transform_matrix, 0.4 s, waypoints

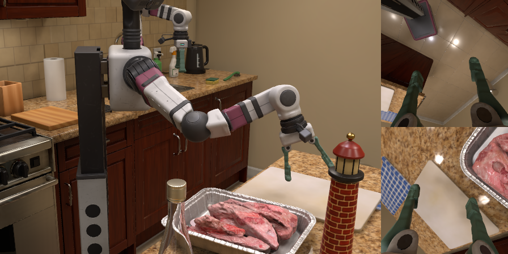R 491 -568 141, 33 -19 -92, -88 29 -38, 100. L 271 287 285, 0 0 -100, 0 100 0, 100. Camera -26 -1603 590, 17 94 -29, 98 -18 2
right matrix: -0.344 -0.878 0.334 0.491 -0.936 0.293 -0.194 -0.568 0.073 -0.379 -0.922 0.141; gripper: 0.100
left matrix: -1.000 0.001 0.001 0.271 0.001 1.000 0.000 0.287 -0.001 0.000 -1.000 0.285; gripper: 0.100

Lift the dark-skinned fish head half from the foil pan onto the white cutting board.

right matrix: -0.698 -0.713 0.069 0.454 -0.711 0.701 0.051 -0.572 -0.085 -0.013 -0.996 0.095
left matrix: -1.000 0.001 0.000 0.271 0.001 1.000 0.000 0.287 0.000 0.000 -1.000 0.285
